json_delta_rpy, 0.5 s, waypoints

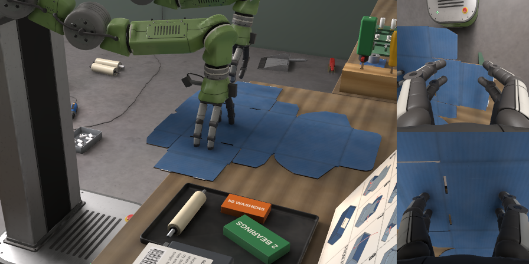R 511 -64 765, 0 -1 -100, 1 100 -1, 126, tips 19 -72 148, 18 76 146, -18 76 146, -18 -74 147. L 453 233 801, -10 -21 -97, 0 98 -21, 69, tips 18 45 147, 18 -40 147, -18 -40 147, -18 40 147. Base. Camera 933 -1233 1409, -33 82 -46, 93 38 1

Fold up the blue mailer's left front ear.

{"right": {"position": {"x": -1.0, "y": 0.9, "z": -9.3}, "rotation": {"roll": 0.1, "pitch": 0.0, "yaw": -0.5}, "grip": 0.92, "thumb": {"thumb_x": -2.0, "thumb_y": 8.0, "thumb_z": 2.0}, "index": {"index_x": 0.0, "index_y": -5.4, "index_z": 2.5}, "middle": {"middle_x": 0.0, "middle_y": -5.3, "middle_z": 2.5}, "ring": {"ring_x": 0.0, "ring_y": 0.4, "ring_z": 0.2}}, "left": {"position": {"x": -26.5, "y": -10.2, "z": -4.4}, "rotation": {"roll": -10.3, "pitch": 4.1, "yaw": -0.3}, "grip": 0.47, "thumb": {"thumb_x": 0.0, "thumb_y": -7.1, "thumb_z": 0.1}, "index": {"index_x": 0.0, "index_y": 1.5, "index_z": -0.1}, "middle": {"middle_x": 0.0, "middle_y": 2.9, "middle_z": -0.2}, "ring": {"ring_x": 0.0, "ring_y": -2.6, "ring_z": -0.2}}, "base": {"forward": -0.2, "left": 0.0, "turn_left": 0.0}}
